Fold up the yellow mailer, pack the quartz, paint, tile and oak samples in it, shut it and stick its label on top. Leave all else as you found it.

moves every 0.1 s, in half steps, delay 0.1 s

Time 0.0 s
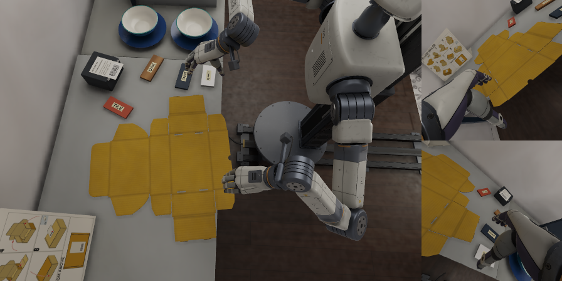C571 R497694379500600500400500506096t515488623i521606624m504606625r487607622l472604602e529664459 L528702286500600500600500494096t515512623i521394624m504394625r487393622l472396602e607707255

hold
R500496500 L500496500
R500488500e500488500 L500488500e500488500
R500474500e500474500 L500474500e500474500
R500462500e500460500 L500462500e500460500
R500452500e500454500 L500450500e498452498
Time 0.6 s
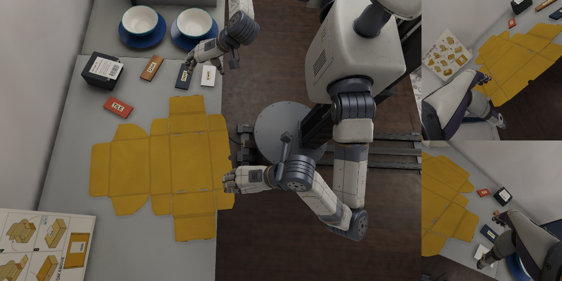C571 R497691379500600500400500506096t515488623i521606624m504606625r487607622l472604602e529662459 L528699286500600500600500494096t515512623i521394624m504394625r487393622l472396602e607705255

R500444500e500448500 L500444500e495446497
R500446500e500450500 L500446500e498448498
R500450500e500452500 L500452500e500452500
R500454500e500454500 L500454500e500454500
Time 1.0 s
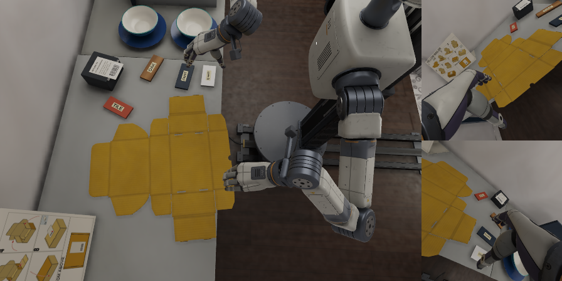C571 R497681379500600500400500506096t515488623i521606624m504606625r487607622l472604602e529652459 L528689286500600500600500494096t515512623i521394624m504394625r487393622l472396602e607695254

R500452500e500452500 L500454500e500454500
R500454500e500454500 L500454500e500454500
R500454500e500454500 L500454500e500454500
R500458500e500456500 L500458500e500456502
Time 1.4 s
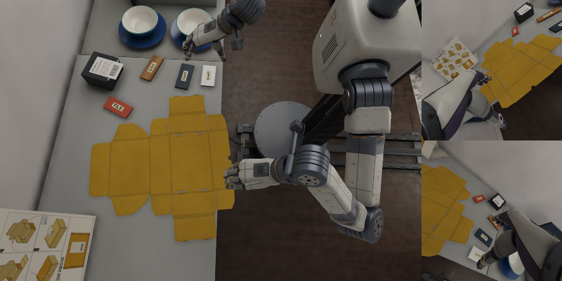C571 R497671379500600500400500506096t515488623i521606624m504606625r487607622l472604602e529643459 L528680286500600500600500494096t515512623i521394624m504394625r487393622l472396602e607686254

R500456500e500454500 L500456500e500456500
R500456500e500456500 L500456500e500456500
R500456500e500456500 L500454500e500456500
R500456500e500456500 L500456500e500456502
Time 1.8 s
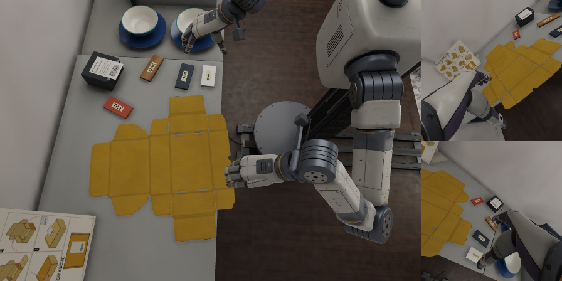C571 R497663379500600500400500506096t515488623i521606624m504606625r487607622l472604602e529634459 L528671286500600500600500494096t515512623i521394624m504394625r487393622l472396602e607677254

R500454500e500454500 L500454500e500454500
R500458500e500456500 L500458500e502458502
R500468500e500462502 L500468500e507464505
R500482500 L500484500
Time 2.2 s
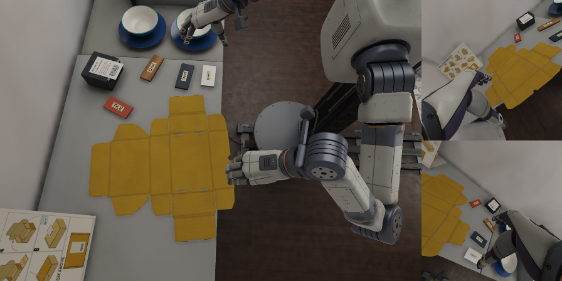C571 R497654379500600500400500506096t515488623i521606624m504606625r487607622l472604602e529625459 L528662286500600500600500494096t515512623i521394624m504394625r487393622l472396602e607668254

hold
L500500500
hold
hold
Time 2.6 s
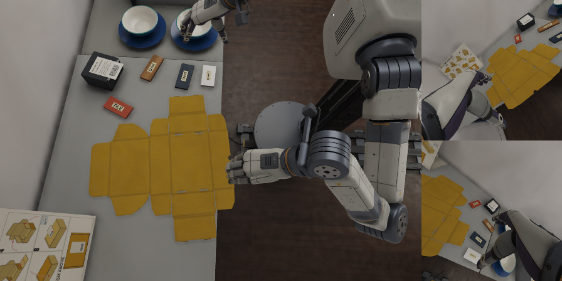C571 R497652379500600500400500506096t515488623i521606624m504606625r487607622l472604602e529622459 L528660286500600500600500494096t515512623i521394624m504394625r487393622l472396602e607666255

hold
hold
R500500500 B502500507
B504500518
B507500532
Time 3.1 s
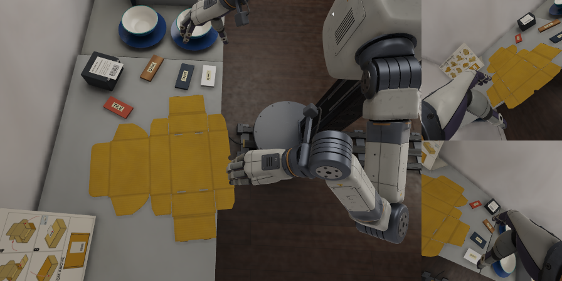C571 R497651378500600500400500505096t515488623i521606624m504606625r487607622l472604602e529622458 L529660285500600500600500495096t515512623i521394624m504394625r487393622l472396602e608665255

B510500544
B513500555
B516499564
R500500500 B517498571
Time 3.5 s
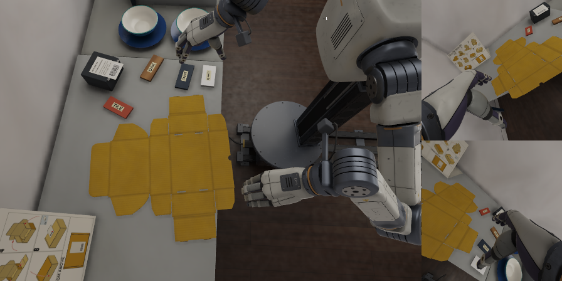C571 R495652360500600500400500491096t515488623i521606624m504606625r487607622l472604602e517622446 L540660272500600500600500509096t515512623i521394624m504394625r487393622l472396602e620666253

B518497576
B518496578
B518495578
B517494575
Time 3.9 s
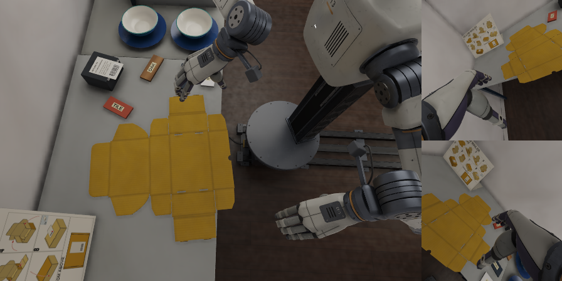C571 R496652333500600500405500469096t515488623i521606624m504606625r487607622l472604602e499622422 L559660257500600500595501531096t515512623i521394624m504394625r487393622l472396602e641666256

B516493569
B514494561
B511494552
B508495541
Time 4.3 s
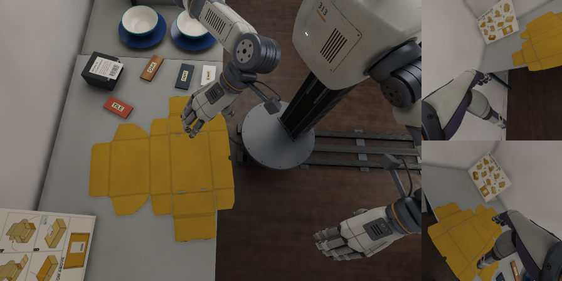C571 R502652311500600500413500451096t515488623i521606624m504606625r487607622l472604602e487622398 L579660249500600500587501549096t515512623i521394624m504394625r487393622l472396602e660666265

B505497529
B502499516
hold
hold
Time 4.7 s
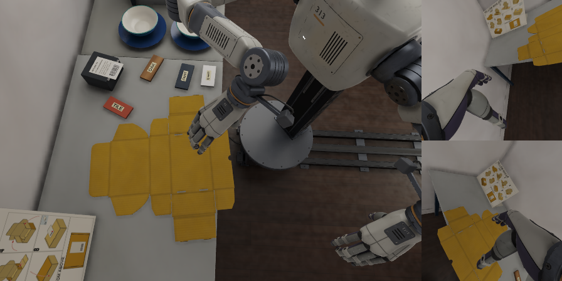C571 R506652303500600500417500445096t515488623i521606624m504606625r487607622l472604602e484622386 L587660248500600500583500555096t515512623i521394624m504394625r487393622l472396602e669666270

hold
hold
hold
hold
hold
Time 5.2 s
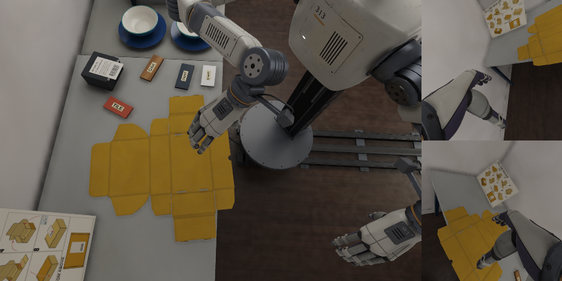C571 R506652303500600500417500445096t515488623i521606624m504606625r487607622l472604602e484622387 L587660248500600500583500555096t515512623i521394624m504394625r487393622l472396602e669665270

R502502498500500498500
R505504495497500492500
R512510488493500485500
R519514480490502477500
R526518473486504470500e500524498
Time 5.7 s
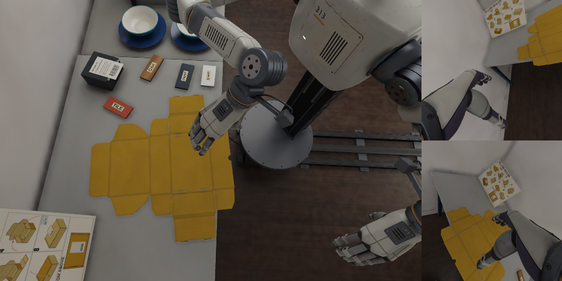C571 R507652302505600498417503445096t515488623i521606624m504606625r487607622l472604602e484624387 L587660248500600500583500555096t515512623i521394624m504394625r487393622l472396602e669665270

R532518466483504460500e496532503
R538518461479506451500e498538502
R541516454477510441500e500552502
R542508450476514433500e502556502
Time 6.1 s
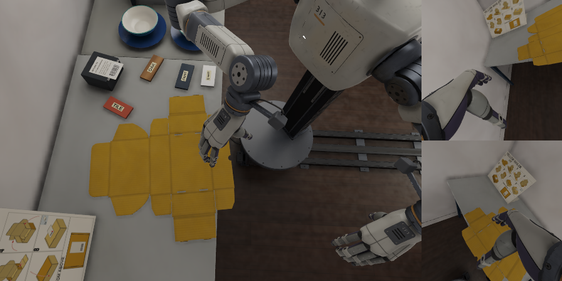C571 R514656296530595487418518446096t515488623i521606624m504606625r487607622l472604602e483630387 L587660248500600500583500555096t515512623i521394624m504394625r487393622l472396602e669666270

R541500446472518424500e502564510
R537492447471522416500e504572511
R527480444471528408500e508576513
R517470446472530399500e511576514
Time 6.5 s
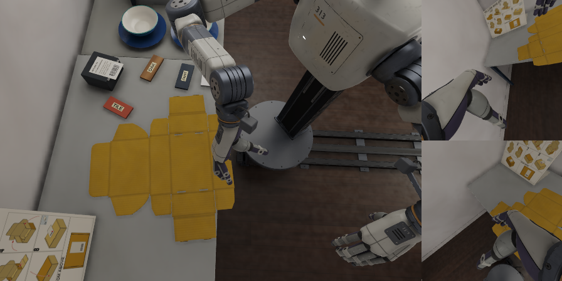C571 R524655284568565466428548449096t515488623i521606624m504606625r487607622l472604602e484642387 L587660248500600500583500555096t515512623i521394624m504394625r487393622l472396602e669665270

R508458452475532393500e513574518
R499450462478530388500e514570520
R491442471481530384500e516566520
R478440480484528379500e516560520
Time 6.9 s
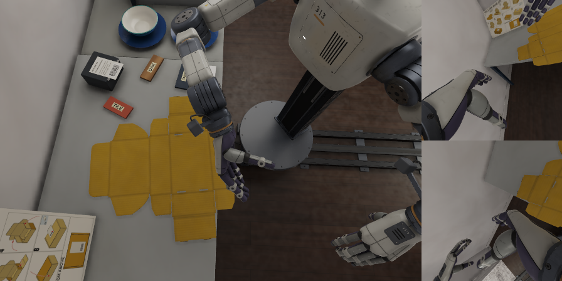C571 R527645274583501444465579449096t515488623i521606624m504606625r487607622l472604602e487656390 L587660248500600500583500555096t515512623i521394624m504394625r487393622l472396602e669665270

R463442486488526374500e516556523
R439452491492526367500e516552523
R414474495496528365500e517552525
R390504499502532364500e519552527
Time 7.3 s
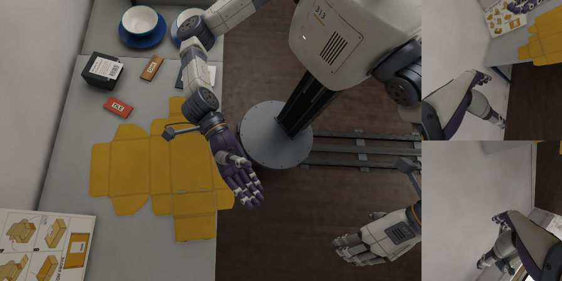C571 R518631270542438434525578443096t515488623i521606624m504606625r487607622l472604602e490667394 L587660248500600500583500555096t515512623i521394624m504394625r487393622l472396602e669665270

R375538504506534363500e521550529
R368574510510536362500
R371616517514538361500
R385650527516540365500
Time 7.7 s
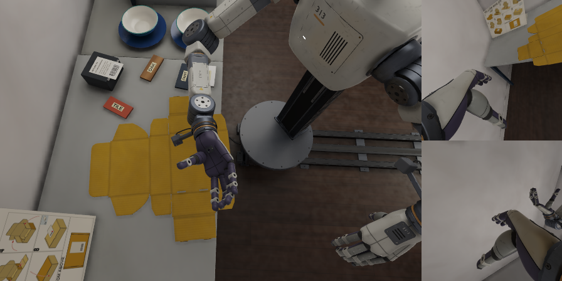C571 R491637270463438431567534434096t515488623i521606624m504606625r487607622l472604602e493676400 L587660248500600500583500555096t515512623i521394624m504394625r487393622l472396602e669665270

R403676538521542368500e527544528
R425684546524542376500
R442682553526542384500
R457660553524540398500e519526507
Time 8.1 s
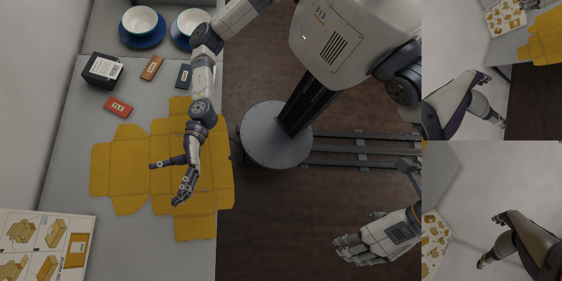C571 R469672278416505445554486417096t515488623i521606624m504606625r487607622l472604602e498685405 L587660248500600500583500555096t515512623i521394624m504394625r487393622l472396602e669665270

R468630546523536413500e520520496
R478604538520528421500e516514489
R488584533519522427500e512506486
R497568527517518434500e509504484
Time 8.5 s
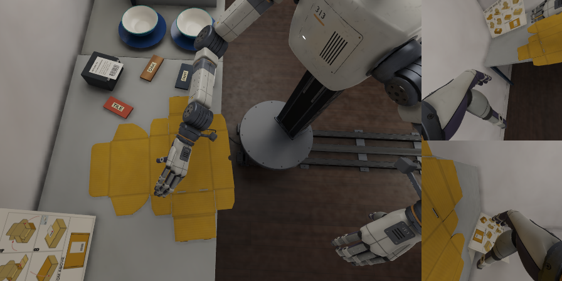C571 R463702288428563471518476405096t515488623i521606624m504606625r487607622l472604602e502689405 L587660248500600500583500555096t515512623i521394624m504394625r487393622l472396602e669665270

R508556521513512439500e509504484
R515546518510508443500e510504486
R521538516507506450500e510504488
R524528512506504454500e508502490
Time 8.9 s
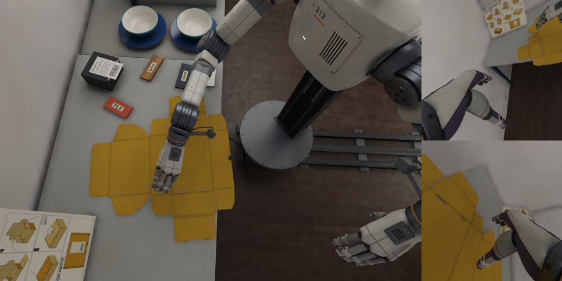C571 R465715293460590484500482402096t515488623i521606624m504606625r487607622l472604602e504690403 L587660248500600500583500555096t515512623i521394624m504394625r487393622l472396602e669665270

R526522511505502460500e506502491
R524516508504500465500e504502491
R521512506503500471500
R517508503502500477500
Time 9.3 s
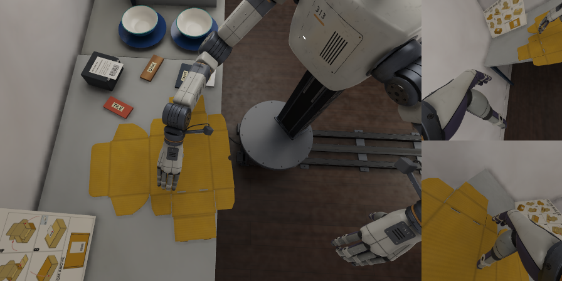C571 R471720296487598487493486401096t515488623i521606624m504606625r487607622l472604602e505690401 L587660248500600500583500555096t515512623i521394624m504394625r487393622l472396602e669665270

R513502502501500486500
R507500503501500492500
R502500502499500496500
hold
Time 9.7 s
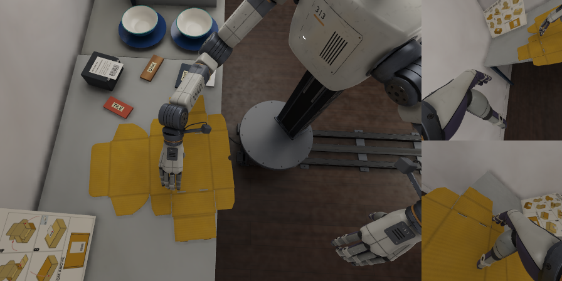C571 R474721296498599488492488401096t515488623i521606624m504606625r487607622l472604602e506691400 L587660248500600500583500555096t515512623i521394624m504394625r487393622l472396602e669665270

hold
hold
L471524519499506504500
L442550537497510507500
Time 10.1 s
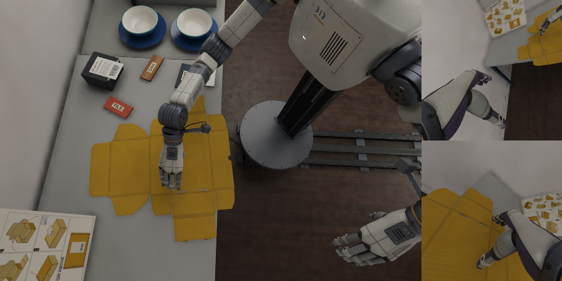C571 R474721297499599488492488401096t515488623i521606624m504606625r487607622l472604602e506691400 L587660248500600500583500555096t515512623i521394624m504394625r487393622l472396602e669665270

L420568553496516511500
L414572554496516511500
L411574559496518513500
L411574557496516513500
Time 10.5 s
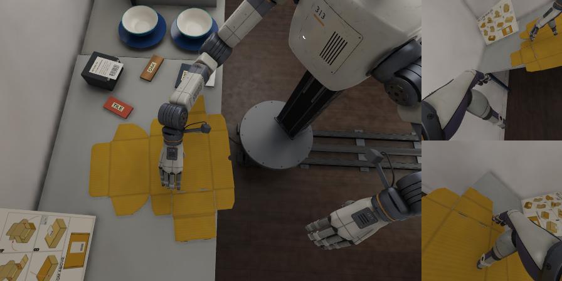C571 R474721297499599488492488401096t515488623i521606624m504606625r487607622l472604602e506691400 L574671256494600498588506547096t515512623i521394624m504394625r487393622l472396602e668668271

L413574556496516513500
L411574557496518513500e456534492
L411574557496518513500e444562506
L409576559497518515500e435582522
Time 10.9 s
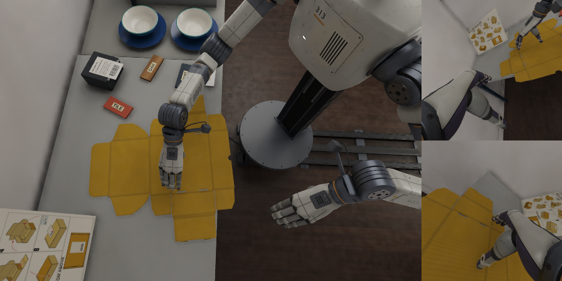C571 R474721297499599488492488401096t515488623i521606624m504606625r487607622l472604602e506691400 L556685267487599496592514537096t515512623i521394624m504394625r487393622l472396602e663669268

L411576559497518515500
L411576557496518513500
L411574557496516513500
L411574557496516513500
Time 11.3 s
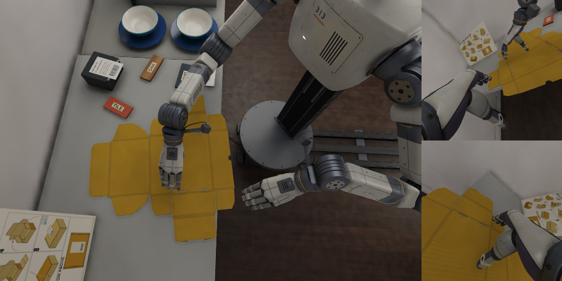C571 R474721297499599488492488401096t515488623i521606624m504606625r487607622l472604602e506691400 L539700279478597496594523525096t515512623i521394624m504394625r487393622l472396602e650685274

R500500500 L413572556496516513500
L416570554496516511500
L429560545496514511500
L445546534497510509500
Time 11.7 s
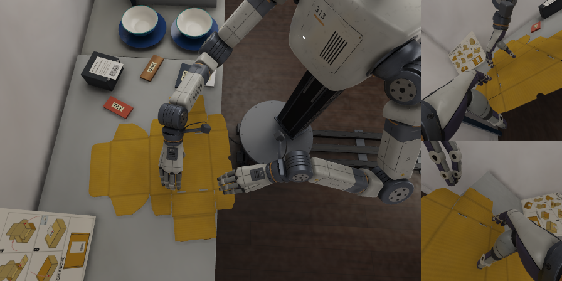C571 R474721296499599488492488401096t515488623i521606624m504606625r487607622l472604602e506691400 L521714290470595497594530514096t515512623i521394624m504394625r487393622l472396602e638697283

L467528520499506504500
hold
hold
hold
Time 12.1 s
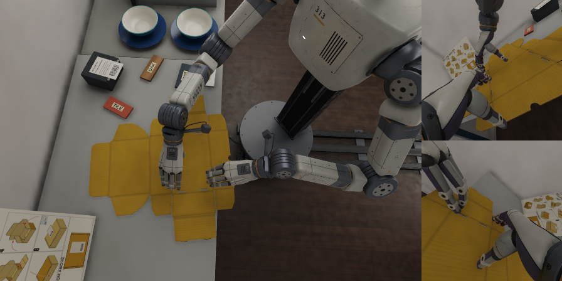C571 R474721297499599488492488401096t515488623i521606624m504606625r487607622l472604602e506691400 L513720295467594497594534509096t515512623i521394624m504394625r487393622l472396602e633701286

hold
Rt500497499i500504498m500502499
Rt499489495i500513494m500508496r500505498l500502499
Rt499482490i500518490m500513492r500509495l499507495
Rt502480486i500520485m500519487r500518488l499513489
Rt503486488i500514488m500513490r500518486l498515486
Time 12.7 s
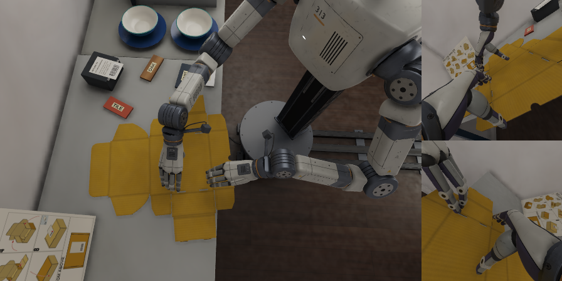C571 R474721296499599488492488401096t514477618i521616620m504614621r487611619l472607601e506691400 L514720294466594497594534509096t515512623i521394624m504394625r487393622l472396602e633701286

Rt501493493m500510491l499512489
Rt498498497i500503496r500507494
Rl499504495
Rt499500499l499504495
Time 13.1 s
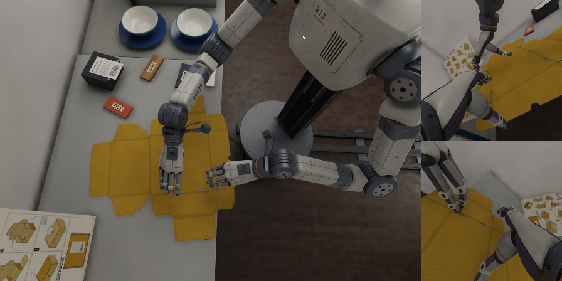C571 R474721296499599488492488401096t516464607i521629608m504629609r487629606l471621588e506691400 L514720294466594497594534509096t515512623i521394624m504394625r487393622l472396602e633701286

Li499500500m500507500r500502500
Li497500500m500533494r500520501l501508504
Li495500500m501555473r501551487l503537506
Li495500500m502550457r502562457l507561486
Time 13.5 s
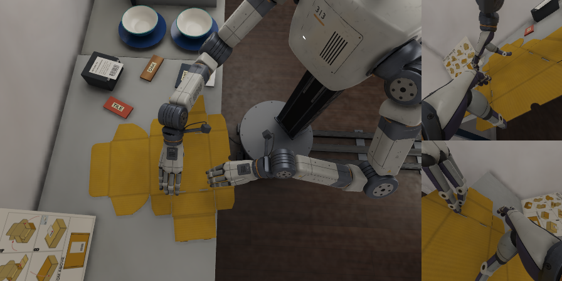C571 R474721297499599488492488401096t515464606i521629607m504630608r487631605l470623585e506691400 L514720294466594497594534509096t515512623i520394624m504407625r487400622l472398603e633701286

Lm502526462r502540448l506552460
Lm501507479r502514464l504525456
Lm500502493r501501487
Lm500501495
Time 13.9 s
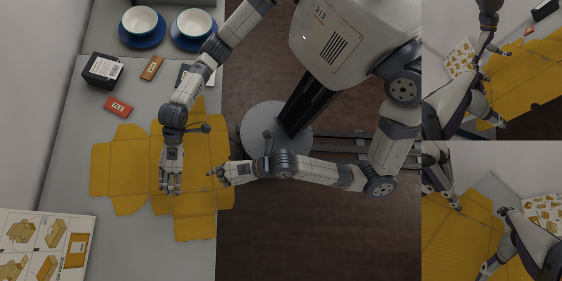C571 R474721296499599488492488401096t515464606i521629607m504630608r487631605l470624585e506691400 L514720294466594497594534509072t515512623i515395624m506456580r490460572l479462571e633701286

Lm500500496r500499496l500500495
Lr500500498l501500498
Lr500500498l500500498
Lr500500499l500499499
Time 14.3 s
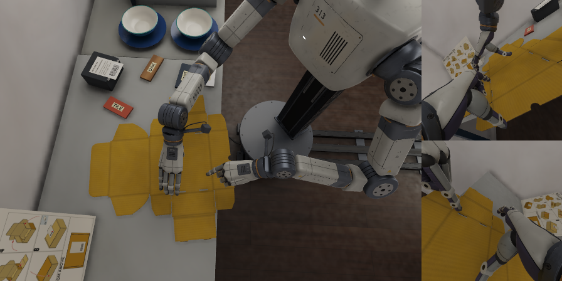C571 R474721296499599488492488401096t515464606i521629607m504630608r487631605l470624585e506691400 L514720294466594497594534509072t515512623i515395624m506456574r490460567l479461560e633701286

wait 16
R500526500 L506506501498500502500t500498501i500504501
R500552502 L513514502499500504500t500488502i500517499
R503566504 L519522503499500506500t500488501i500517497
R502558502 L521526502499500506500t500487501i500514491
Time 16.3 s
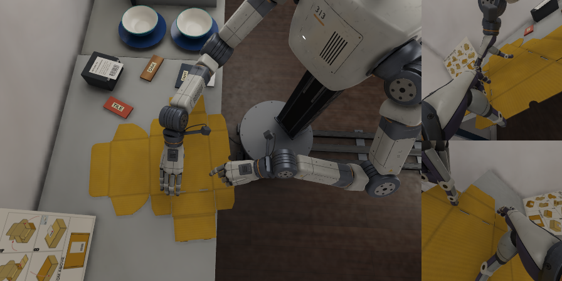C571 R474727297499599488492488401096t515464606i521629607m504630608r487631605l470624585e507692400 L515722295465593497593536509060t515506624i515407624m506456574r490460566l479461560e635701287

R502546500 L523528504499500506500i501513484
R500536500 L523528502499500506500
R500526500 L521524502t500500497i501503493
R500520500 L516518501501500504500t500496493i500501499
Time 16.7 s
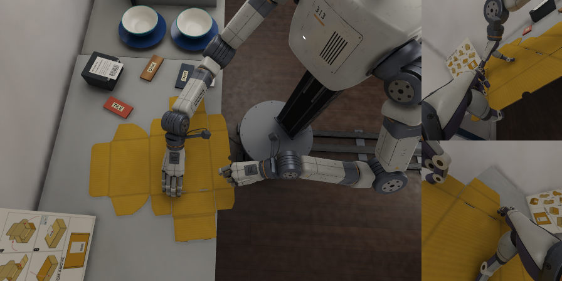C571 R474735297499599488492488401096t515463605i521629607m504630608r487631605l470624585e509693400 L519727295461592496591539509041t515496625i516423608m506456574r490460566l479461560e641701290

R500518502 L509510503t500490485
Rt501501502 Lt500489484i500501500
Lt500492494i500503499
Lt500492503i501510497m500500497r500500498l500500498
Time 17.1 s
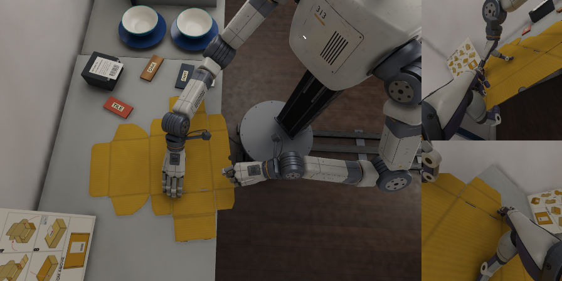C571 R474736297499599490492490401096t514463605i521629607m504630608r487631605l470624585e509693399 L521729296459591496591541509029t516484610i516424608m506456574r490460566l479461560e645701291

Rt501502503 Lt501499497i500499500m500501500r499500500l500501500
Lt500498496i500502499m500500499r500500499l500500499
Lt500503494i499494501m500500501r500500501l500500501
L496502499t500502498
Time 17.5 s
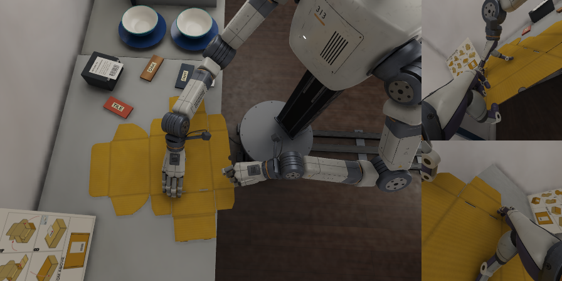C571 R474736297499600490492490401096t515463605i521629607m504630608r487631605l470624585e509693399 L521729296459591496591541509023t516481608i517428607m506457573r490460565l478461559e645701291

Lm500500501
Rt501502503
hold
Rt501503503
hold
R500522502500500500500 L493520497499500504500
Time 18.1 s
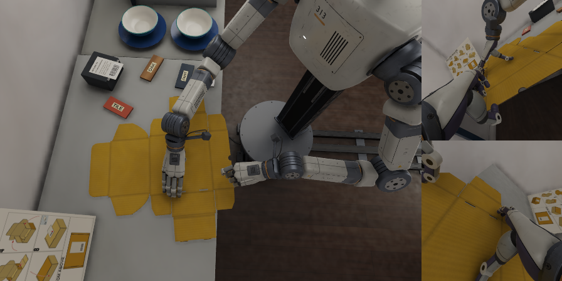C571 R474736297499600490492490401096t515463606i521629607m504630608r487631605l470624585e509693399 L521729296459591497591541509027t516482607i516424607m506456574r490460566l478461560e644701291

R500534500512500498500 L487552494498500513500
R500536500516500497500t501503503 L481566495498500513500
L477546496499500508500
R501526504 L473516497
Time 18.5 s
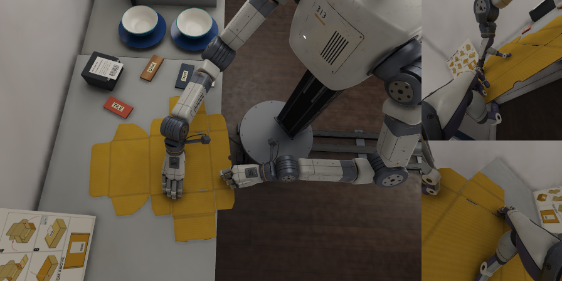C571 R474738297499600499492499400096t515463605i521630607m504632606r487631605l470624585e508690395 L518738295454589496588547508027t516482607i516424607m506456574r490460566l478461560e644703295

L471504495
Rt501504504m500498503 L475492494
L481478495
Rm500497503 L473450495501500492500
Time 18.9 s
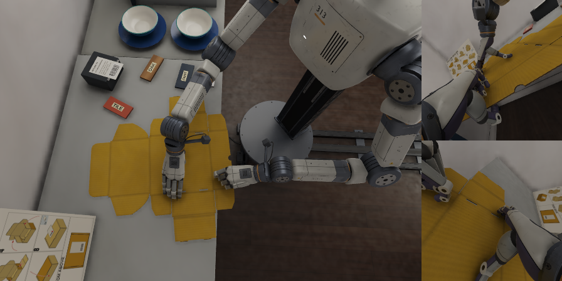C571 R474738297499600498492498400096t516463605i521630607m504632607r487631605l470624585e508690395 L513737295453588496588547508028t516483607i516424607m506456574r490460566l478461560e640704295

Rt500504504m500497503 L450418493502500477500
L444414492503500473500
L460442495
R499526506500500498500m501497503 L492482499t499497498
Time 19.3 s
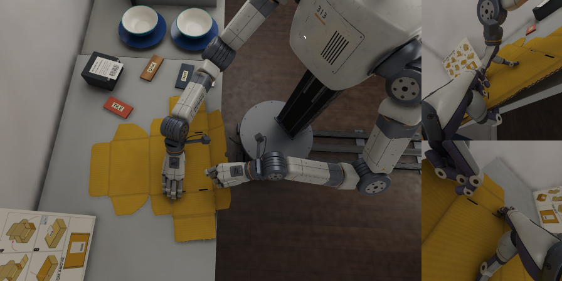C571 R474737296499600499492499400096t515463605i521630607m503631608r487631605l470624585e508690395 L507724294464593496593536509030t517485608i516424607m506456574r490460566l478461560e629703289

R499522506 L520506500501500504500
R482496513499500494500 L531512501
R458452524499500486500m500496503 L522508500501500504500
R432444530497500482500t499504503 L508500501
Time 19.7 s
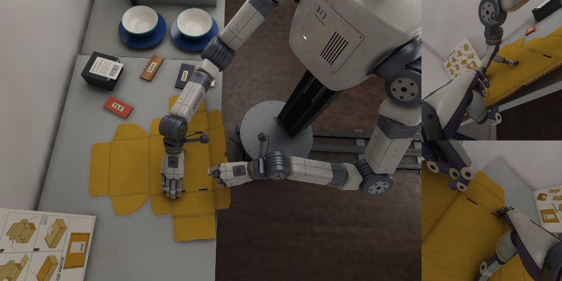C571 R473736298502600499492500400096t516464607i521630607m504630609r487631605l470624585e507690395 L510725294463593497592537509027t516482606i516424607m506456574r490460566l478461560e631702288

R423478524495500483500t499500500m500501499 L502496502
R430534519498500486500t499498498m500502498 L500494502t500500499
R447562508498500490500t500497497 L500492498
R464560504 L487468496500500498500
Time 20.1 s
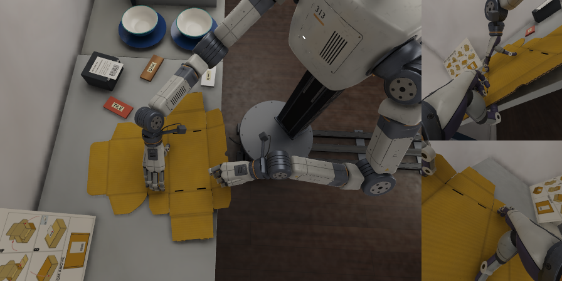C571 R459734302512599498492499400096t515465608i521630607m504630609r487631605l470624585e501683394 L510724294462593497592538509026t516481606i516424607m506456574r490460566l478461560e632702288

L469426495499500494500t500501500
R493526507 L446394495501500492500
Rt496501502m496498502 L426386493502500489500t500502500
Rm496497502 L409394490502500489500
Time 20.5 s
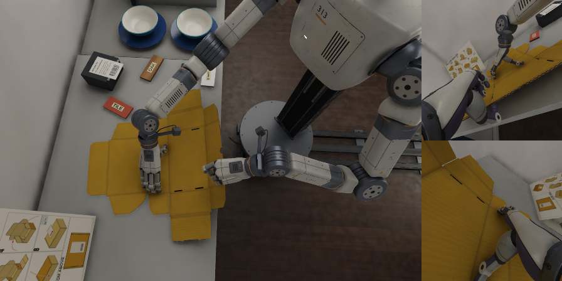C571 R456738302513599496492497400096t519462605i521630607m507632606r487631605l470624585e500679389 L504709294465594497593535509027t516482606i516424607m506456574r490460566l478461560e623700284

Rt494502502m495497503 L394402489500500490500
Rt493502502m495496503 L405428491500500490500
Rt492503502 L434456494
Rm494495504 L469484495
